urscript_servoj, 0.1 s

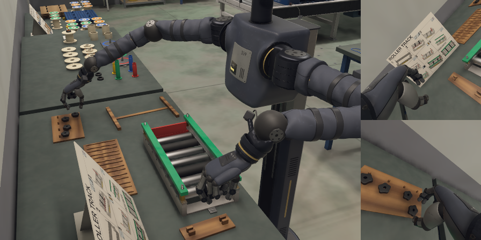R joints 83 50 -115 50 89 -29 28, 677 -524 63, 0 0 -100, 95 -32 0, 41, tips 15 19 124, 24 75 125, 7 75 125, -10 40 66, -21 39 60. L joints 93 104 -91 117 91 -54 -2, 417 460 232, 0 0 -100, -97 25 0, 33, tips 15 -23 124, 23 -70 125, 6 -71 125, -10 -41 66, -21 -40 60. Torso joints 771. Base. Camera 736 1081 830, -30 -82 -49, -94 35 -2
servoj([1.4533, 0.8784, -2.0138, 0.8659, 1.5569, -0.5089, 0.4895]) # right
rq_move(146) # right
set_thumb([0.015, 0.019, 0.124]) # right
set_index([0.024, 0.075, 0.125]) # right
set_middle([0.007, 0.075, 0.125]) # right
set_ring([-0.010, 0.040, 0.066]) # right
set_little([-0.021, 0.039, 0.060]) # right
servoj([1.6209, 1.8081, -1.5936, 2.0349, 1.5902, -0.9503, -0.0326]) # left
rq_move(168) # left
set_thumb([0.015, -0.023, 0.124]) # left
set_index([0.023, -0.070, 0.125]) # left
set_middle([0.006, -0.071, 0.125]) # left
set_ring([-0.010, -0.041, 0.066]) # left
set_little([-0.021, -0.040, 0.060]) # left
set_torso([0.771])
set_base([0.000, 0.000, 0.0000])

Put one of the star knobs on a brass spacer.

servoj([1.4412, 0.8695, -2.0126, 0.8538, 1.5547, -0.5021, 0.4969]) # right
rq_move(145) # right
set_little([-0.021, 0.039, 0.059]) # right
servoj([1.6212, 1.8078, -1.5936, 2.0340, 1.5906, -0.9504, -0.0329]) # left
set_thumb([0.015, -0.024, 0.124]) # left
set_ring([-0.010, -0.041, 0.065]) # left
set_little([-0.021, -0.040, 0.059]) # left
set_base([0.000, 0.000, 0.0005])
